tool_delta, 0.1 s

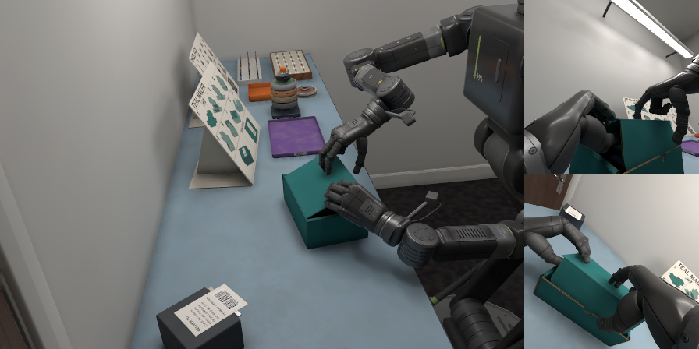R 152 593 1074, -24 97 -8, -92 -25 -29, 68, tips 16 5 125, 24 88 126, 6 88 125, -10 40 66, -22 39 60. L 132 592 972, -42 24 87, 62 78 8, 11, tips 12 -27 124, 20 -51 124, 3 -54 125, -12 -57 121, -28 -59 111. Base. Camera 1617, -4 48 87, 100 8 0

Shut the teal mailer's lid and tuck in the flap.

R498501501500500499501t500500500i500499500m500500501l500500500 L501497488500500500519t503507500i500484501m500487500r500489500l500486499 B500500500
